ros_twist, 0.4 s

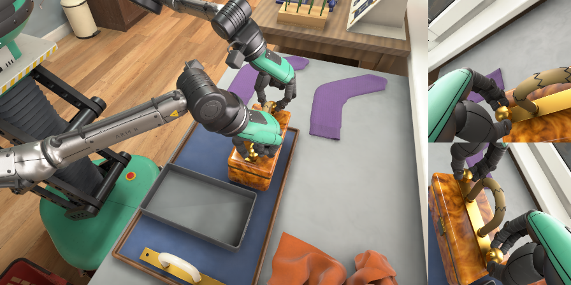R 636 -16 848, 0 0 -100, 80 60 0, 16, tips 16 31 124, 24 63 125, 5 62 125, -10 40 58, -21 40 53. L 652 138 848, 1 -1 -100, -99 -13 0, 17, tips 14 -31 124, 24 -62 125, 7 -64 125, -10 -41 57, -21 -40 52. Camera 662 -340 1270, -20 60 -78, 96 29 -3

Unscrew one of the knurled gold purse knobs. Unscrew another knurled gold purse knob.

right_twist: {linear: {x: 0.002, y: 0.001, z: 0.000}, angular: {x: 0.00, y: -0.01, z: -0.17}}
right_gripper: {position: 0.020}
right_thumb: {thumb_x: -0.001, thumb_y: -0.048, thumb_z: 0.015}
right_index: {index_x: 0.005, index_y: 0.032, index_z: 0.008}
right_middle: {middle_x: 0.000, middle_y: 0.027, middle_z: 0.010}
right_ring: {ring_x: 0.004, ring_y: 0.000, ring_z: 0.004}
right_little: {little_x: -0.001, little_y: -0.002, little_z: 0.004}
left_twist: {linear: {x: -0.001, y: 0.000, z: 0.000}, angular: {x: 0.00, y: 0.00, z: -0.31}}
left_gripper: {position: 0.021}
left_thumb: {thumb_x: -0.010, thumb_y: 0.056, thumb_z: 0.016}
left_index: {index_x: 0.004, index_y: -0.025, index_z: 0.007}
left_middle: {middle_x: 0.002, middle_y: -0.027, middle_z: 0.009}
left_ring: {ring_x: 0.000, ring_y: 0.003, ring_z: 0.004}
left_little: {little_x: -0.001, little_y: 0.003, little_z: 0.002}
